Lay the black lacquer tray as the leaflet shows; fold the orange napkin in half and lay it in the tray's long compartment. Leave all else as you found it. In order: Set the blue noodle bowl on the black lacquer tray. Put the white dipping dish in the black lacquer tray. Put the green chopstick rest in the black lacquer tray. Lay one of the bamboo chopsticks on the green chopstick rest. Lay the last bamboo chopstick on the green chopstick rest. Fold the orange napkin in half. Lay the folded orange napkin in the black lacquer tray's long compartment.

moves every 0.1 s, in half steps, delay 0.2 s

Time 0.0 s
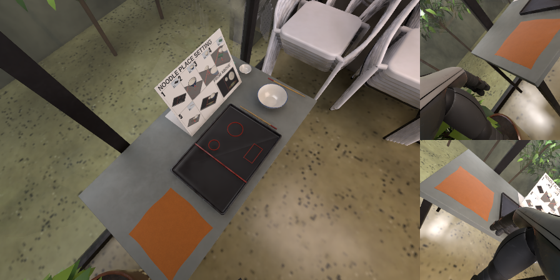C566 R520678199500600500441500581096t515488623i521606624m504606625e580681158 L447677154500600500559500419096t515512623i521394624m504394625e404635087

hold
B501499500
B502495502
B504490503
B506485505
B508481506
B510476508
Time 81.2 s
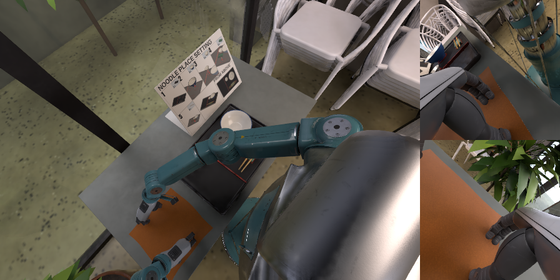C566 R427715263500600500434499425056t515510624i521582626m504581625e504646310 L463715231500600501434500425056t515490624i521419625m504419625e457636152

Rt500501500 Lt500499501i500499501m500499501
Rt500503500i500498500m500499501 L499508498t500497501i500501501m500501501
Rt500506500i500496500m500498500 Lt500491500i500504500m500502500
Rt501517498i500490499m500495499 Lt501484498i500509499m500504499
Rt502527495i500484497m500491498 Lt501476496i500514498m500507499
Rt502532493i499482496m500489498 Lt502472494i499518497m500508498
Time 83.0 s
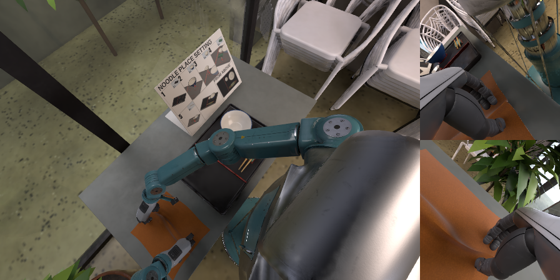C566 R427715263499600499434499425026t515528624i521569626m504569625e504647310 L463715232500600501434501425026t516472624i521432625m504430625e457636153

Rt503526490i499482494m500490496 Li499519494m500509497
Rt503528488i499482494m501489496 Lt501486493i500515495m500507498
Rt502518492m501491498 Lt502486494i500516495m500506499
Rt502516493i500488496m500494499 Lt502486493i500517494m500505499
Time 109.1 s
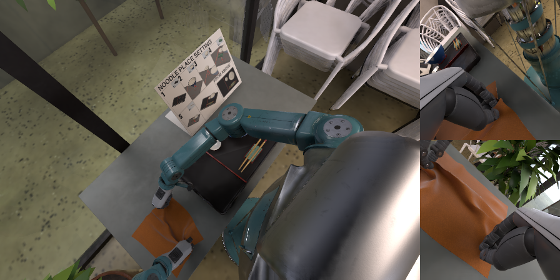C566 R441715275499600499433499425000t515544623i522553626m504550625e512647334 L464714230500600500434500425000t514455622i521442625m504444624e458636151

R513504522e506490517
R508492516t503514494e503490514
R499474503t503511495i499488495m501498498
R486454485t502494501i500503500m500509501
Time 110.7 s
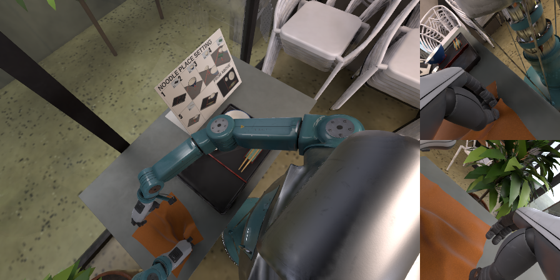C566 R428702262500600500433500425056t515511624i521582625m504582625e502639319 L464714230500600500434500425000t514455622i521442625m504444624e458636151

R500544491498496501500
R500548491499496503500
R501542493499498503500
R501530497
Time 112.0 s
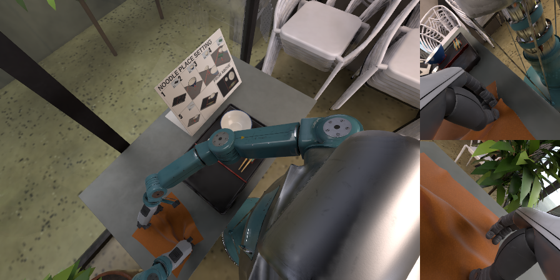C566 R428715260499600499436499424057t515510624i521582625m504582625e504646310 L464714230500600500434500425000t514455622i521442625m504444624e458636151

R505510506t502533494i500481497m500489498
R504510504t503536491i499481496m501487498
R503508501498500501500t502533490i499485496m501489498
R504506503t501514495i500492498m500492499
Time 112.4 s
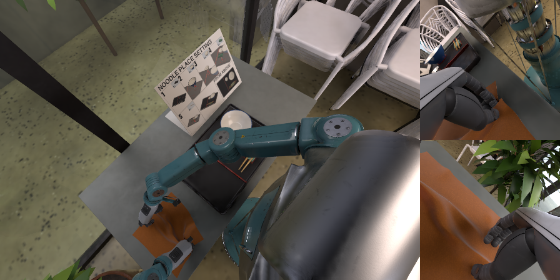C566 R429715261500600500436500423029t516526623i521566623m504574624e504646311 L464714230500600500434500425000t514455622i521442625m504444624e458636151

R505504506t500498502i500500501m500497500e500496509
R506504508t499485507i501507503m500501502
Rt498477507i501512503m500504502
R505504506t498482505i501509503m500501502
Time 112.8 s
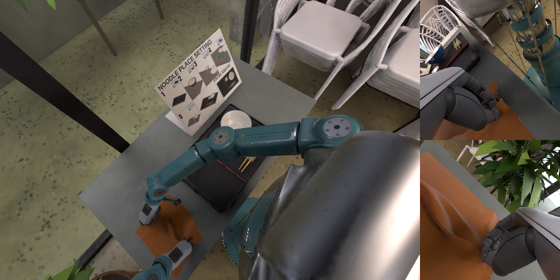C566 R430716261499600499436499423003t517545618i520559622m504567623e504647312 L464714230500600500434500425000t514455622i521442625m504444624e458636151

R506506508t498486503i500507502m500500502
Rt498492502i500502501
R504508509t499500501i500499500m499500500
R507508510t500510498i500493498m500497499
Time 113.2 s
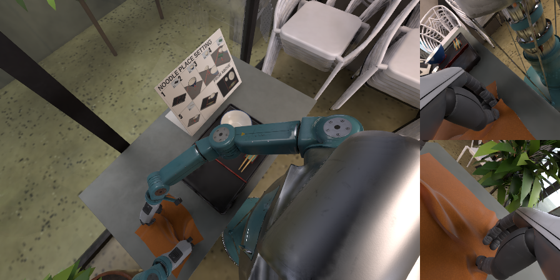C566 R430715261499600499436498423024t516530623i521568625m504570625e504646314 L464714230500600500434500425000t514455622i521442625m504444624e458636151

R507510510t502521494i499486496m500493498
R504508509t503529488i499481493m501489496
R504508509m500489497
R506506508t502514493i500489496m500491498
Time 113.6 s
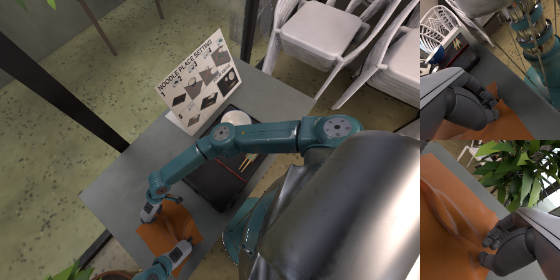C566 R431715262498600499436498423005t516543620i521559623m504568624e505646316 L464714230500600500434500425000t514455622i521442625m504444624e458636151

hold
Rt502512495i499487496m500497500
Rt502509497i499488496
Rt501505499i499491498m500500501
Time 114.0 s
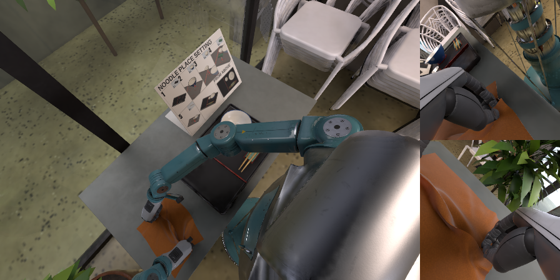C566 R431716263499600499436498423000t516551618i521558623m504557622e505647317 L464714230500600500434500425000t514455622i521442625m504444624e458636151

Rt501500501i500494499m500501501
Rt501497502i500496500m500502502
Rt500496502i500498500
Rt500496502i500499500m500502501
Rt500496502
Rt500495502i500501501m500502501
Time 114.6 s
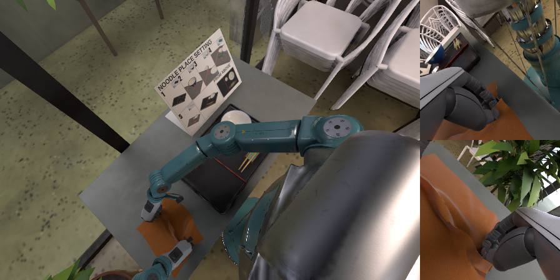C566 R431715263499600499436498423000t515546621i521557624m504559624e505647317 L464714230500600500434500425000t514455622i521442625m504444624e458636151

hold
Rt500496501i500502501
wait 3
R502496504t500496502
R504482503
R505468506502500499500
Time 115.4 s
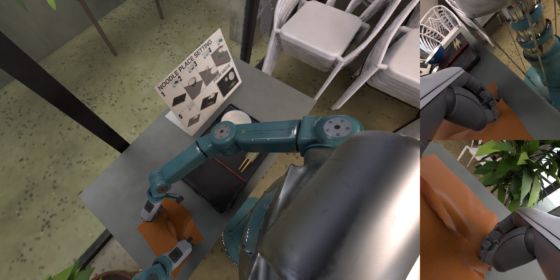C566 R431715263499600499436499423001t516542623i521557625m504560624e505647317 L464714230500600500434500425000t514455622i521442625m504444624e458636151

R513462513t500494500i500502500
R529476531t500494500i500503500m500501500
R539492543499500498500
R538504541
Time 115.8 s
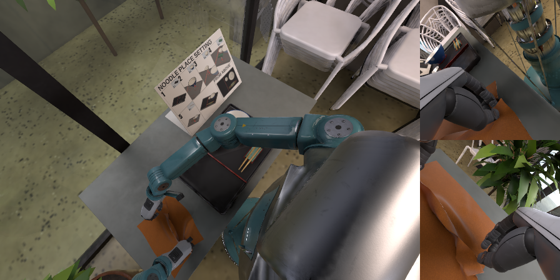C566 R434709266499600500436500423008t515536624i521559625m504560625e505644322 L464714230500600500434500425000t514455622i521442625m504444624e458636151

R530512530e519500538
R517522516
R506528508
R503530501
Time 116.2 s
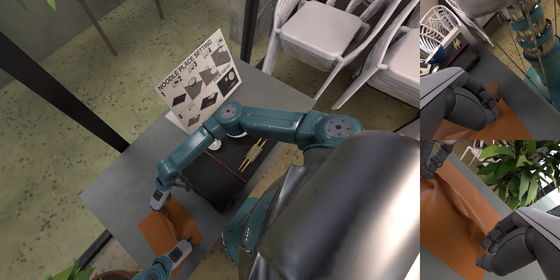C566 R441710274500600500436500423014t515533625i521561625m504561625e510644334 L464714230500600500434500425000t514455622i521442625m504444624e458636151

R502526499
R505514506
R512510514
R516510519
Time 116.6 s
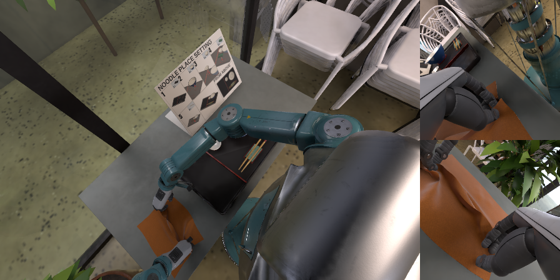C566 R441715274500600500436500423014t515532624i521561625m504561625e511646333 L464714230500600500434500425000t514455622i521442625m504444624e458636151

R520508522t500496501
R522510522t500495501
R522510522i500496500
R520510523t499495501i500495499
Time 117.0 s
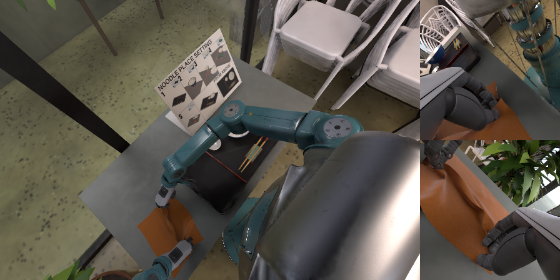C566 R444715277499600499436499423013t515535624i521565626m504562625e513646337 L464714230500600500434500425000t514455622i521442625m504444624e458636151

R518508522t499492501i500497499m500503500
R512496516t500490500i501501498m500509500
R505480506t500488500i501509499m500514501
R488460490t501484499i500517499m500517500
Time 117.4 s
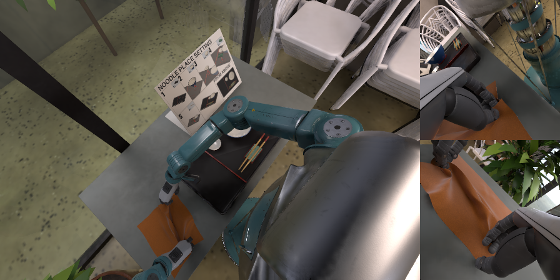C566 R447715281499600499436499423020t515529625i521566626m504563625e516646341 L464714230500600500434500425000t514455622i521442625m504444624e458636151

R474452475i500514500m500513500e472470485
R461460461t500493500i499508500
R452474452
R448480450
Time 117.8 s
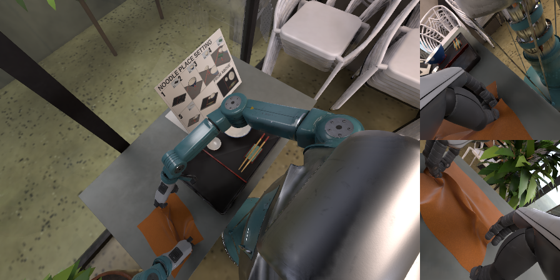C566 R444707278500600500436500423053t515513624i522581625m504581625e514642341 L464714230500600500434500425000t514455622i521442625m504444624e458636151

R452482452
R461486461
R472490471
R485494487
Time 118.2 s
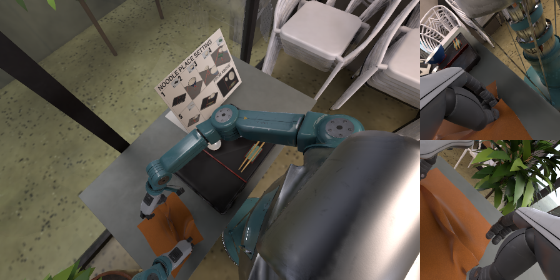C566 R434703267501600500436500423056t515511625i521582625m504583625e506640328 L464714230500600500434500425000t514455622i521442625m504444624e458636151

R496498496
R500500500
hold
R500502500500502500500t500505500i500497500m500497500
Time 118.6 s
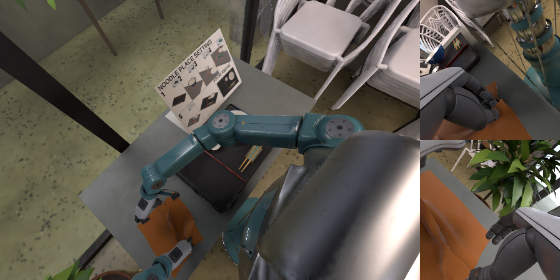C566 R431702264500600500436500423056t515511625i521582625m504583625e503639323 L464714230500600500434500425000t514455622i521442625m504444624e458636151

R496508497497506504500t500507500i500495500m500495500
R494514492494508505500t500507500i500495500m500495500
R495520489492510506500t500505500i500495500m500495500
R493522486493514508500t500504500i500495500m500495500
